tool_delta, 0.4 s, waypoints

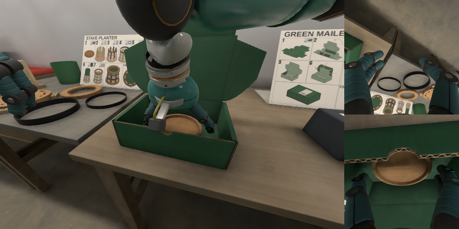R 15 172 240, 12 91 41, -96 1 28, 126, tips 0 -80 143, 12 79 143, -12 79 144. L -273 72 145, -3 99 13, -97 0 -26, 75, tips 0 47 146, 12 -46 147, -12 -46 147. Base. Head -15 31. Camera 993, 0 52 86, 100 0 0

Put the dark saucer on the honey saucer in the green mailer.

R484499457t500498499i500503499m500502499 L500500500500500500499t500500500i500500500m500500500 B500500500 E501500
